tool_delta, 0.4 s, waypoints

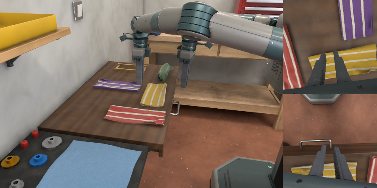R 203 440 990, -4 100 -3, -37 -4 -93, 20. L -4 431 1009, -1 100 1, 22 -1 98, 20. Base. Camera 1333, 0 45 89, 100 -1 0

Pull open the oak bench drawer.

R509472526504487556500 L483457499497499500500 B500500500
